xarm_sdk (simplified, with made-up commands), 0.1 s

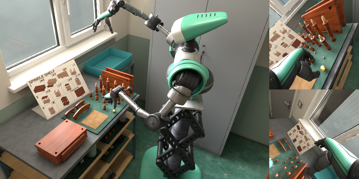R 556 -169 570, 0 0 -100, 100 0 0, 96, tips 15 -12 123, 21 106 124, 4 106 125, -13 107 122, -28 104 102. L 468 -16 82, 0 0 -100, -63 78 0, 23, tips 15 -21 125, 15 -73 125, 6 -43 75, -10 -40 67, -21 -39 60. Base. Camera 163 1240 1112, 10 -82 -57, -99 -14 3
right.set_servo_cartesian([556.1, -168.8, 570.4, -179.9, -0.2, 90.1])
right.set_gripper_position(850)
right.move_thumb(14.9, -12.0, 123.1)
right.move_index(21.1, 105.6, 124.2)
right.move_middle(3.9, 106.3, 125.3)
right.move_ring(-12.6, 106.7, 121.6)
right.move_little(-28.2, 104.4, 102.2)
left.set_servo_cartesian([468.0, -15.8, 82.5, -179.9, 0.1, -141.3])
left.set_gripper_position(199)
left.move_thumb(15.2, -20.6, 124.7)
left.move_index(15.4, -73.1, 125.0)
left.move_middle(6.2, -43.2, 74.6)
left.move_ring(-9.9, -40.1, 66.5)
left.move_little(-21.5, -39.0, 60.0)
base.move(0.0, 0.0, 0.0)

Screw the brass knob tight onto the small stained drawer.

right.set_servo_cartesian([555.8, -168.6, 570.4, -179.9, -0.2, 90.1])
left.set_servo_cartesian([468.2, -15.8, 77.1, -179.8, 0.2, -141.4])
left.set_gripper_position(200)
left.move_thumb(15.3, -20.5, 125.1)
left.move_index(15.3, -73.1, 125.0)
left.move_middle(6.1, -43.2, 74.7)
left.move_ring(-10.7, -40.2, 66.1)
left.move_little(-21.2, -39.0, 60.5)
